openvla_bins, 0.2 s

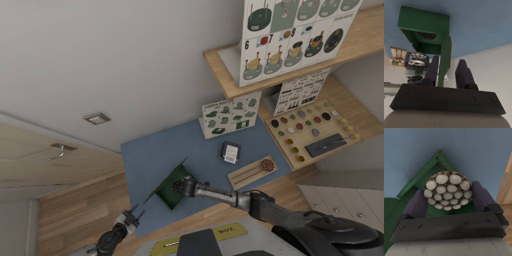R -15 354 785, 0 36 93, 30 89 -35, 89. L -277 428 664, 34 -21 92, -77 -62 15, 36. Base. Head -12 69. Camera 974, 0 -36 -93

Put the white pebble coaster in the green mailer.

94 134 127 128 129 129 206 128 128 128 128 128 128 97 128 128 128 128 128
